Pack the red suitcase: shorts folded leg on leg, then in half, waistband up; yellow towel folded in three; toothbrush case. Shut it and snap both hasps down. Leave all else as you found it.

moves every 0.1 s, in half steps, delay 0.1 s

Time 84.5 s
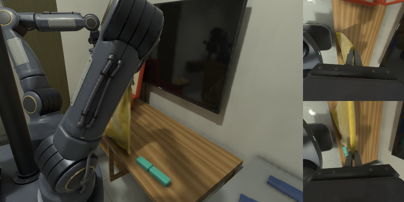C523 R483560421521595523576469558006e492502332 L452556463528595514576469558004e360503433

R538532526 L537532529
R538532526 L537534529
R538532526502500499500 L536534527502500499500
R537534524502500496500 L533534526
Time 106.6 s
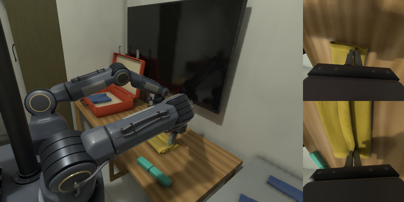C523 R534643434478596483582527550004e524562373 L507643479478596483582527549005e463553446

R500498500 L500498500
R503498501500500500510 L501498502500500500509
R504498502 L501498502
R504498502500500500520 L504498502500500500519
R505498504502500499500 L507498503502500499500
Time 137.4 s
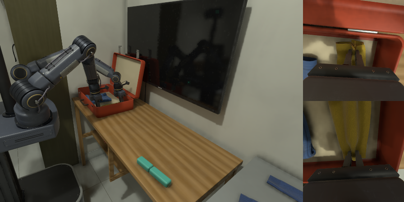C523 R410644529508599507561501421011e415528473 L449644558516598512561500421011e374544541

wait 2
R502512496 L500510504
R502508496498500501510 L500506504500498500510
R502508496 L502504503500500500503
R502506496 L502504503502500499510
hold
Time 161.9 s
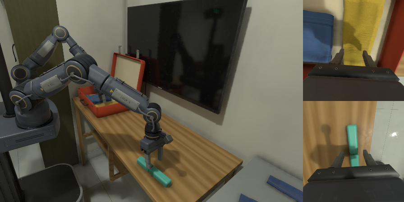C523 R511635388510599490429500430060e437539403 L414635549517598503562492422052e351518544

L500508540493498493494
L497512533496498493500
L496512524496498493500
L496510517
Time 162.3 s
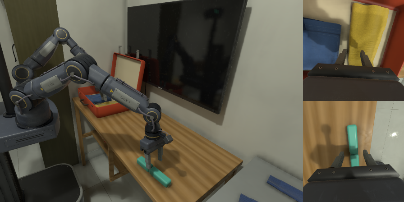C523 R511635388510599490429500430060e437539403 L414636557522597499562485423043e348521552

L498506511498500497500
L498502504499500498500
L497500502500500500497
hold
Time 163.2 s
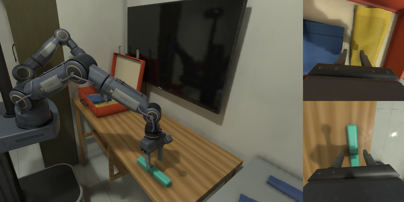C523 R511635388510599490429500430060e437539403 L414638559524597498562483424040e348522553

L505526497
L508534497
L506530498500500500496
L505518497
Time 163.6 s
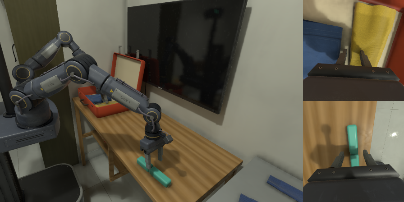C523 R511635388510599490429500430060e437539403 L416644558524597498562483424040e352526554

L502506496499498498491
L502500496
L501498497500500500490
L501498497
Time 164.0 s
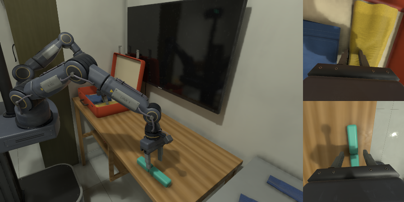C523 R511635388510599490429500430060e437539403 L417645557524597498563482424026e353527554

L500500496500500500493
L501500494
L501500494500500500495
L501498494
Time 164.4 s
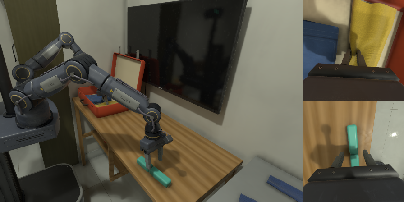C523 R511635388510599490429500430060e437539403 L417645556524597498563483424015e354527553

L502498496500500500495
L502498496
L502500496
hold
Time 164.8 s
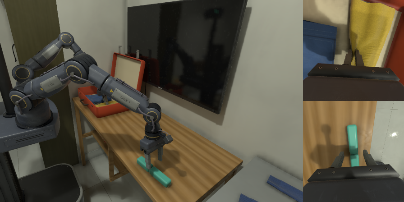C523 R511635388510599490429500430060e437539403 L418645556524597498563483424011e354527552

hold
L499500498500500500494
L499500498500500500494
hold
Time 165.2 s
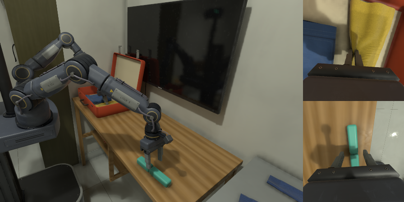C523 R511635388510599490429500430060e437539403 L418645556523597498563483424008e354527552

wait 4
L501498497
L501494497
L501490497
L501484497
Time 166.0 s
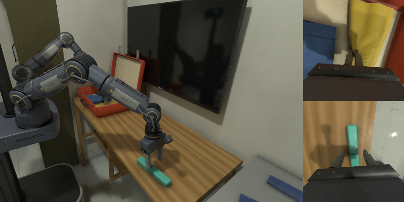C523 R511635388510599490429500430060e437539403 L418644555523597498563483424007e354526552

L499478498
L497472499
L498470501
L498470501
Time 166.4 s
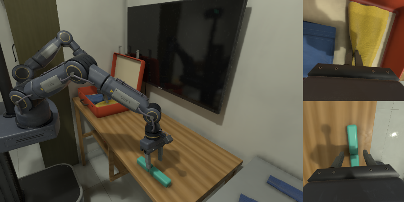C523 R511635388510599490429500430060e437539403 L419639555524597498563483424007e352523551

L497470502
L497470502
L495476503
L497480502
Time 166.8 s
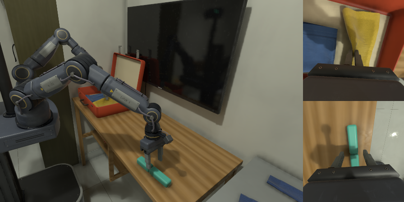C523 R511635388510599490429500430060e437539403 L418633555524597498563483424007e349520550

L497486502
L497492502
L497496502
hold
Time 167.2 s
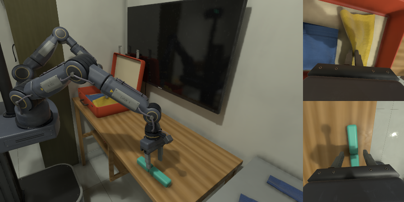C523 R511635388510599490429500430060e437539403 L418630556524597498563483424007e347519550

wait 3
L498500501499500498500
L497502502498500497500
L495506503495500496500
L493508504494500494500
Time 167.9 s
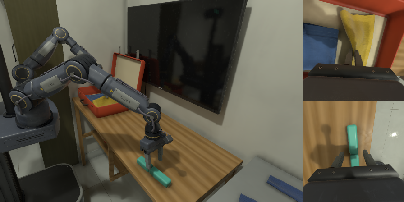C523 R511635388510599490429500430060e437539403 L418631556525597497562481424007e347520552

L492514505490500492500
L492518505489500490500
L491520508489500490500
L493518507487500491500
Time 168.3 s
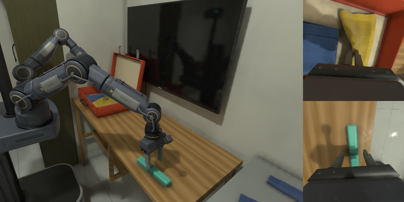C523 R511635388510599490429500430060e437539403 L417634557530595490561473426007e343524558

L494516506486500490500
L493516504488500489500
L493518504488502489500
L495520503488500489500
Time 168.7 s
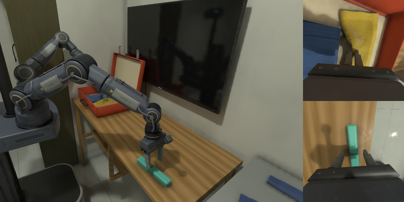C523 R511635388510599490429500430060e437539403 L416638558537591482559462429007e338530567

L497518502490500492500
L497514502491500494500
L497510502494500494500
L497506502496500498513
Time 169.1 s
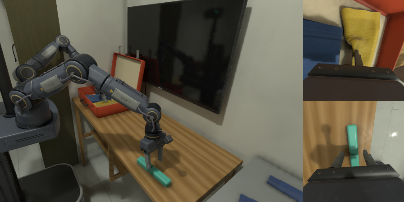C523 R511635388510599490429500430060e437539403 L415642559542588476557454432007e335535573

hold
hold
hold
hold
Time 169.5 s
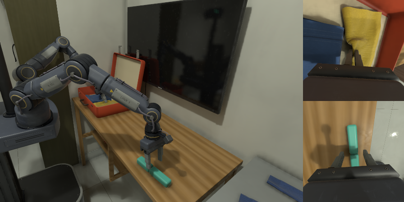C523 R511635388510599490429500430060e437539403 L415643559542587475556453432014e335536573

hold
L497500499502500499504
L497498499
L496496500500500500500
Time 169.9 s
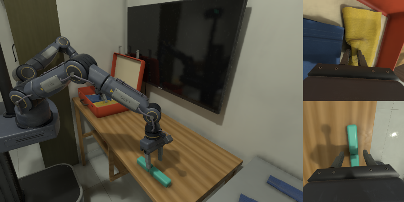C523 R511635388510599490429500430060e437539403 L415643559542587475556453432024e335536573

L495492503
L495490503
L492486503
L489480505
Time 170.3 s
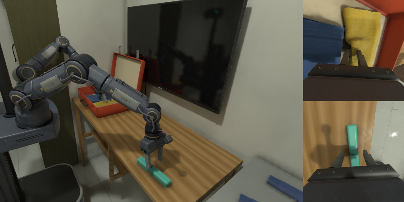C523 R511635388510599490429500430060e437539403 L415642559542587475556453432024e334535573

L485474507
L482468509
L482462509
L482458509500500500506
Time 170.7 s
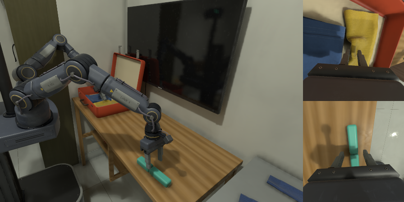C523 R511635388510599490429500430060e437539403 L412636561542587475556453432024e329530572

L482454509505500504500
L485454507513500509516
L490456499519500514500
L492460495520500516500e517458452
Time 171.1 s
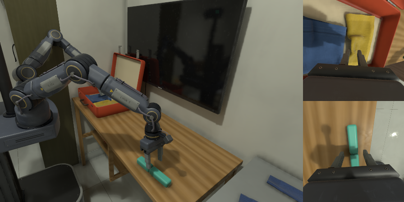C523 R511635388510599490429500430060e437539403 L409626563538590481558460429034e328520564

L495474496511500510500e509478473
hold
L498498501
hold
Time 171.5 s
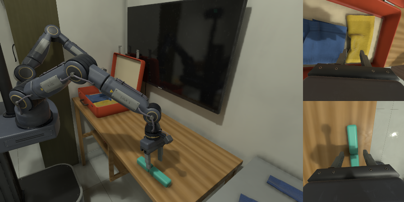C523 R511635388510599490429500430060e437539403 L408622562533594487560469427040e329517560

hold
hold
L502500503503500501500
L506502506504500502493
L515506509507500503500
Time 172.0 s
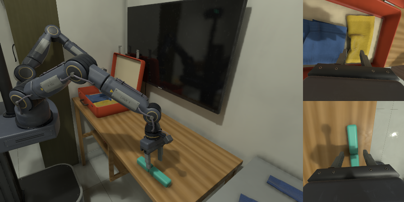C523 R511635388510599490429500430060e437539403 L409622562532594488561470426040e330517560

L523512514510500505484
L531518518514500508500
L534524521517502508491
L534528521518502510500
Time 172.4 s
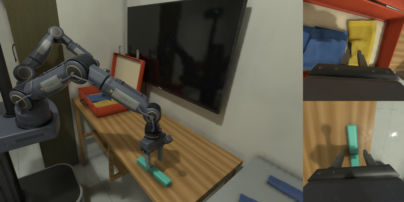C523 R511635388510599490429500430060e437539403 L415625566528596496562479424017e340520557

L532532520518500510500
L530534517513500506500
L526538512507500503497
L521544510
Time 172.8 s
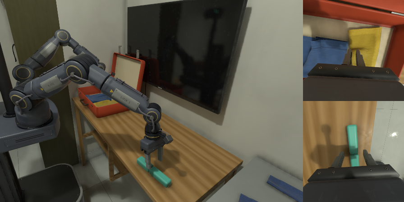C523 R511635388510599490429500430060e437539403 L422633570522597506562491422012e351526554

L517546508
L510538508
L505530504
L501520502
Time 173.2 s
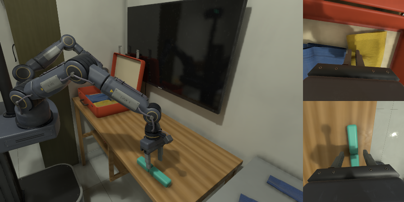C523 R511635388510599490429500430060e437539403 L426642571521598506562492422012e356532556

L498512501
L498506501
L499502503
L500500504
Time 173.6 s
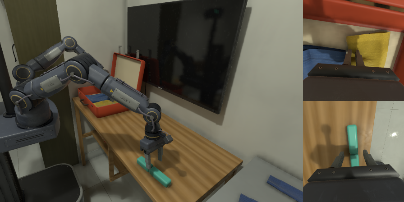C523 R511635388510599490429500430060e437539403 L426644571521597507562492422012e357534556

L504500507
L508500509
L509500511
L507500512
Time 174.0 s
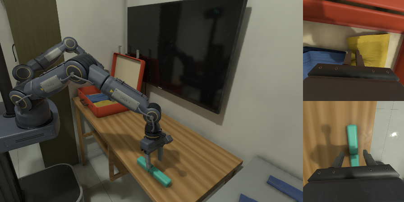C523 R511635388510599490429500430060e437539403 L428644573521598506562492422012e358535557

L509498511
L508500509
L507500507
L503500505
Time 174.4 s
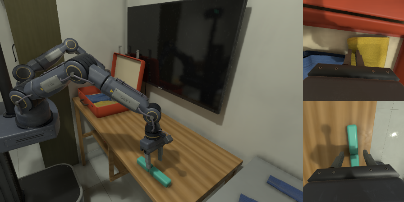C523 R511635388510599490429500430060e437539403 L430644575521598506562492422012e358537557

hold
hold
hold
L499490503
R498500501 L498478501
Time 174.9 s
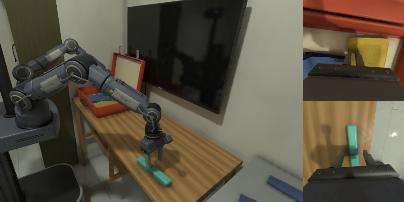C523 R511635388510599490429500430060e437539403 L430644575521598506562492422012e358537557

R497502499 L497460499
R497504499e502508492 L495444496502500499509
R497508499 L492420498506500494500
R498510501 L488404500512500490520
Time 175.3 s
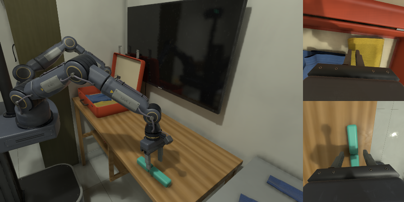C523 R511636388510599490429500430060e437540402 L430634575522597507562492422012e354529555

R498508501 L484398505518500487500
R498508501502500499497 L478396509519498485517e445432466
R497510499 L475398513520498487500e442440468
R497510499 L476396518522500486511
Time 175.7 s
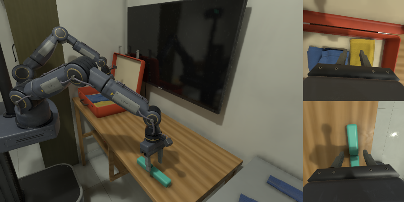C523 R511639388510599490429500430060e438542401 L426613576532593520562496422043e342514548

R498510501 L480396520521500484500
R498510501500500500497 L482400521518498484509
R498510501 L486398526518498479500
R497510499 L488398529518500479510
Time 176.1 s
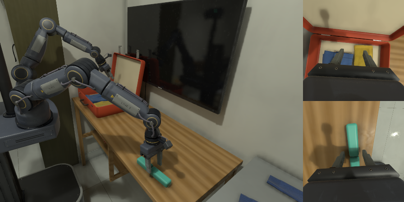C523 R511642388510599491429500430055e438543401 L423590581542584534562500422063e329504541

R497508499 L490398533518500479500
R500510500 L491398534517500478509
R500510500 L492400536517500478500
R498510501499500498497 L492398540517500478506
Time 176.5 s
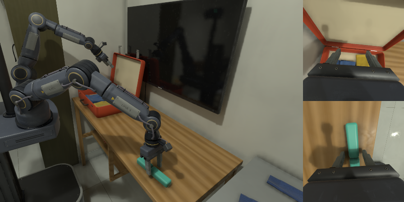C523 R512644388510599491429500430055e439545401 L421568588555571543562500422082e317500537

R497506499 L493416538514500481500
R498506501 L495432534512500485500
L497458521508500490500
R497500499 L497472514506500494500
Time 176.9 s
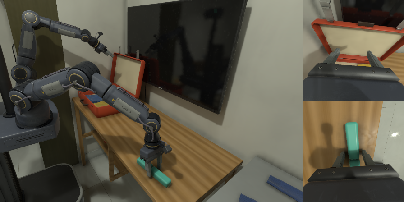C523 R512646388510599490429500430052e440546401 L420552595563559550562500422088e312499537

R497498499
L497494502502500499503
hold
L497500499
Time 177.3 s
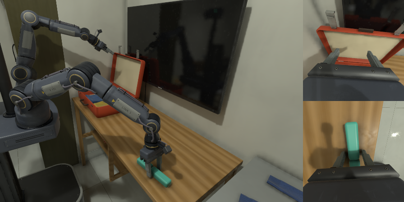C523 R512647388510599490429500430052e440546401 L420549596564557551562501422088e312499536

hold
hold
hold
R498496501500498500497
hold
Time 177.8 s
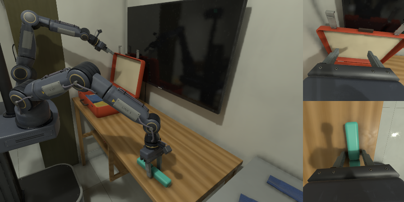C523 R512646388510599490429500429052e440546401 L420549596564557551562501422091e312499536

R497498499500500500500
hold
R497498499500500500497
hold
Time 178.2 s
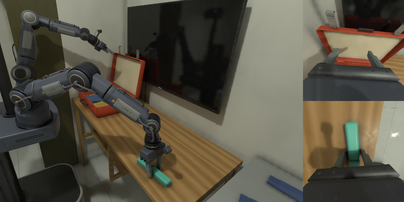C523 R512646388510599490429500429047e440546401 L420549596564557551562501422091e312499536

R498498501500500500497
hold
R498496501500500500497
hold
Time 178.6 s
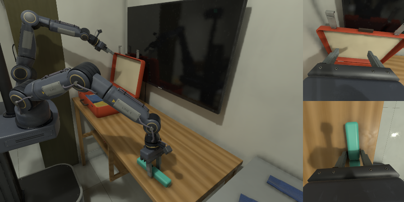C523 R512647388510599490429500429041e440546401 L420549596564557551562501422091e312499536

R497496499500500500497
R497498499
R497498499500500500497
hold
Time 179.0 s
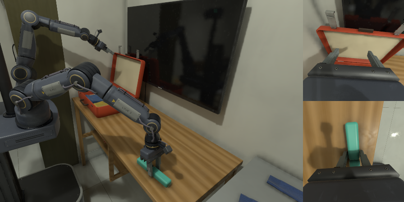C523 R512646388510599490429500429035e440546401 L420549596564557551562501422091e312499536

R498498501499500498497
hold
R498498501500500500497
hold
hold
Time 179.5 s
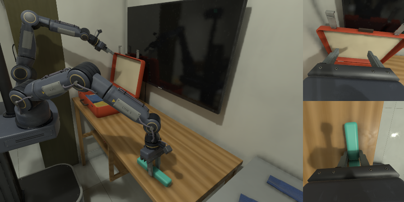C523 R512646388510599490429500429033e440546401 L420549596564557551562501422091e312499536

hold
R497488499
R497476502
R496458505
R495444508
R494434513500496500500
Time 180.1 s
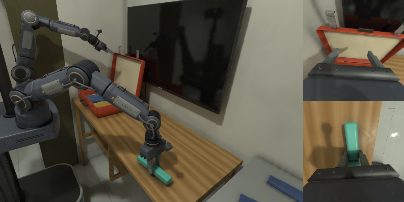C523 R511640389510599490429500429033e438541402 L420549596564557551562501422091e312499536

R489434524500492500500
R481440538500488500500
R474448552500482500500
R467456568500480500500
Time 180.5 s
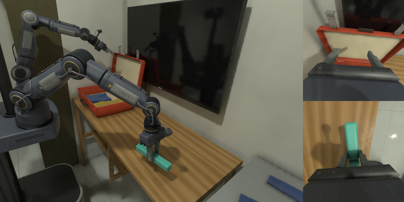C523 R509628395511599491434500425033e432531404 L420549596564557551562501422091e312499536

R462458581500480500500
R459464588500480500500
R454466595500480500500
R452470597501480502500
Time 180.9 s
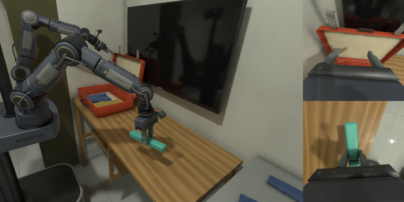C523 R501619413512599492447500415033e425520410 L420549596564557551562501422091e312499536

R454474595501480502500
R456478592500478500500e481478515
R458482586500476500500
R460484582500474500500
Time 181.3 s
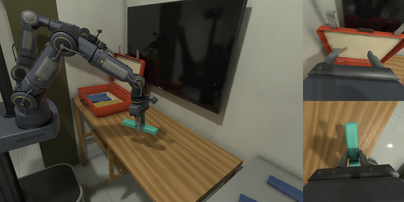C523 R492615433513599494461500408033e420515414 L420549596564557551562501422091e312499536

R461484584500472500500
R461484584500472500500
R460484587501472502500
R461488584501472502500
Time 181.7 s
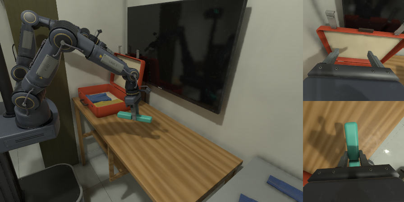C523 R483611451514599497481500402033e418512418 L420549596564557551562501422091e312499536

R460490582500472500500
R458490583500472500500
R459488585502472499500
R458490586503472501500
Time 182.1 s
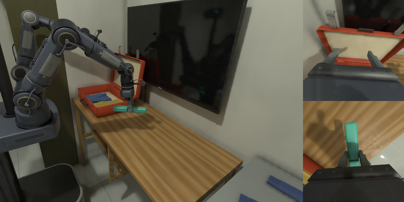C523 R475609470514599500502500400033e418511424 L420549596564557551562501422091e312499536

R457494582501472502500
R457496582500472500500
R455496583500474500500
R451498583500476500500e510512539
